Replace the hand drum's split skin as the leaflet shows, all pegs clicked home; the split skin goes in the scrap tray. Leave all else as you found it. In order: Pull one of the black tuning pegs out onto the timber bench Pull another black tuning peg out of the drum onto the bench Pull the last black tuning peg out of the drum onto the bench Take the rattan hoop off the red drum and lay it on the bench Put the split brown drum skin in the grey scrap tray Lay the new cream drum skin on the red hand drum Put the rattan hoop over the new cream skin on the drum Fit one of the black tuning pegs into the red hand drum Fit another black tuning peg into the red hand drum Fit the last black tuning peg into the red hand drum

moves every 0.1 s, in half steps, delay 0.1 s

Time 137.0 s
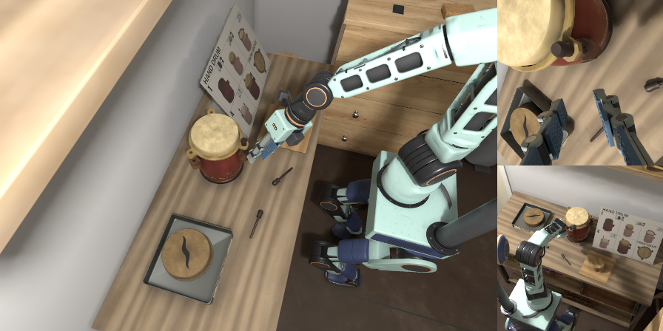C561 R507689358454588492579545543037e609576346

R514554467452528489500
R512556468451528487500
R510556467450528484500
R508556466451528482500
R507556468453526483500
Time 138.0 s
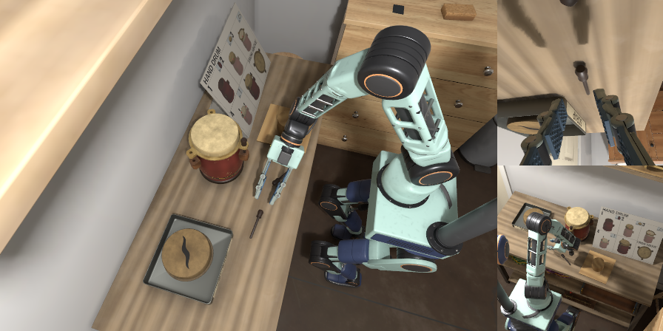C561 R511721339464568436591511461037e554596347

R499536484472512484500
R501514494489504495500
hold
hold
R491512500503492499500
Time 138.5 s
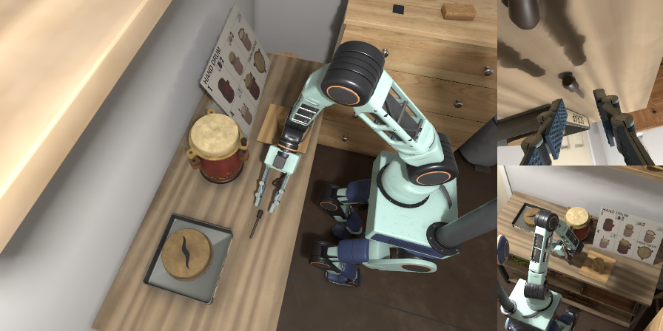C561 R511726337466562429590499456037e547603351

R484526496504486500500
R485534490503488499500
R493534487502496501500e475528492
R496528489
R499520493
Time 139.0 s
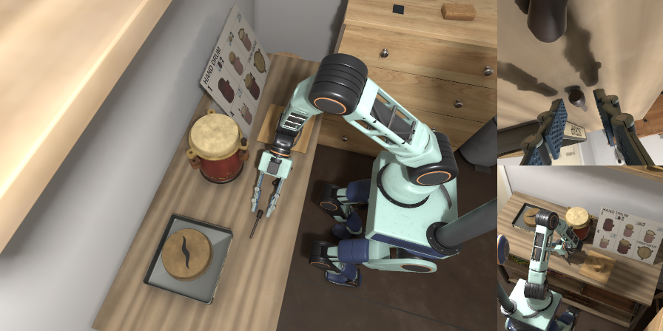C561 R508734335471563428593500462037e541610349

R499510497
R498506499500500500490
R498506499500500500490
R500506500502500501490
R500506500503500499468
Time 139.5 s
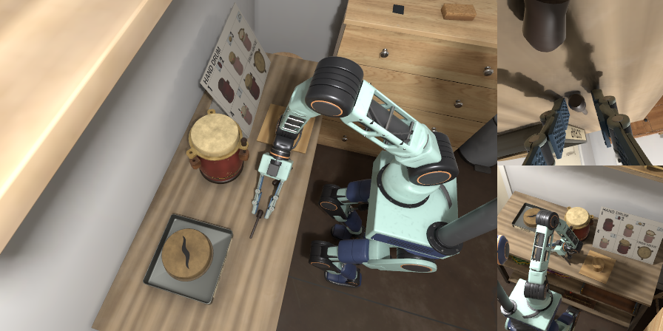C561 R508735335471563428593500463028e540611350

hold
R497506501
hold
hold
hold
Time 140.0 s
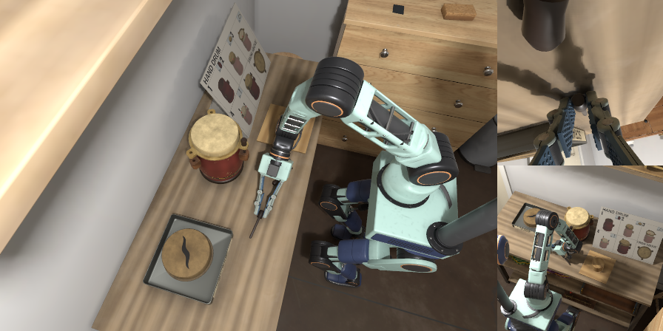C561 R508735335471563428593500463017e540611349

hold
R499490502
R499470502
R497434501
R496408504
R492392512e571432484
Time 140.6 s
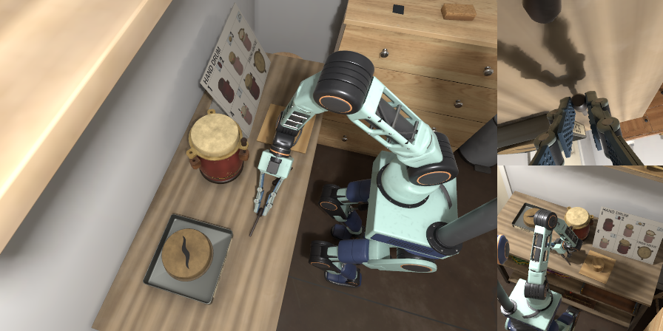C561 R508725335471564429593500462017e549600347

R489388517500500500500e575438484
R486388524511496501500
R483390530526494502500
R476394535537492503500
R472394542543492503500
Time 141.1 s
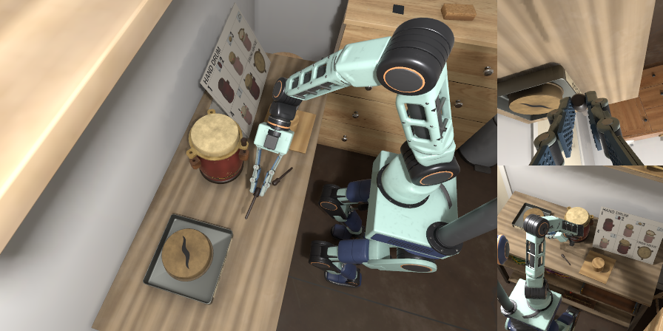C561 R505698340472570435593504464017e569586343

R469400549546492503500
R466404555547490501500
R462406559546488498500
R457410564546488498500
R455420569546488498500
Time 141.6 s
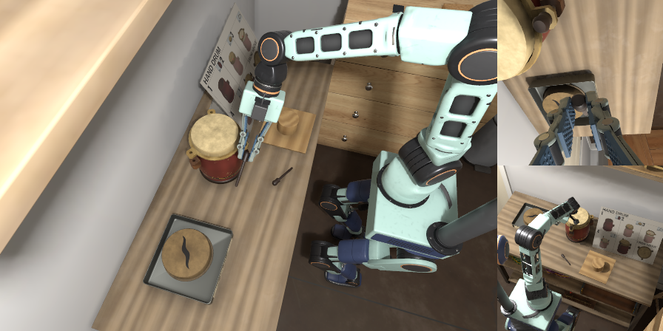C561 R496670354476591467596518478017e588579340

R454426575547488496500
R449434580546488494500e443518476
R447444585546486494500e430526474
R441460591546486492500
R440480598547488490500
